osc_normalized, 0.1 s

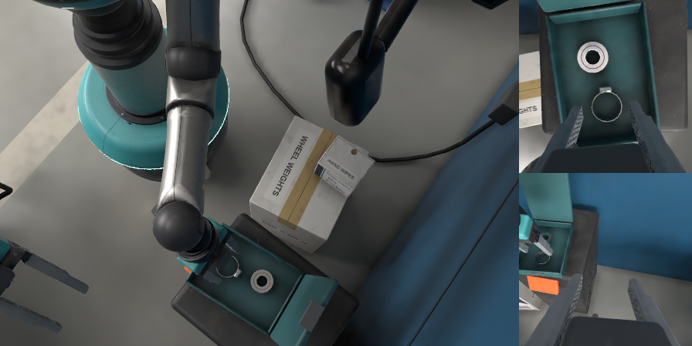R 484 -81 734, 47 56 -68, 77 -63 1, 52. L 441 141 567, 17 20 -97, 75 -66 0, 52. Camera 516 195 1473, -25 3 -97, 13 99 0

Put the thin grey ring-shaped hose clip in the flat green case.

[0.000, 0.000, 0.000, 0.000, 0.000, 0.000, -0.31, -0.017, 0.010, 0.120, 0.006, -0.059, -0.007, -1.00]
